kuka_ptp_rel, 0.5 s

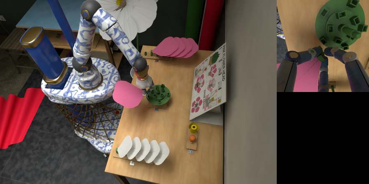R joints -32 21 -45 125 28 41 -3, 431 -36 924, 6 6 -100, 87 -49 2, 11, tips 0 -14 146, 10 6 147, -12 10 148. Torso joints 523. Base. Camera 635 -702 1933, -21 53 -82, 97 21 -11

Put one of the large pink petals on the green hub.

PTP_REL {A1 -1.53, A2 0.98, A3 0.48, A4 0.48, A5 0.22, A6 -2.63, A7 1.53}
GRIP(0.0)
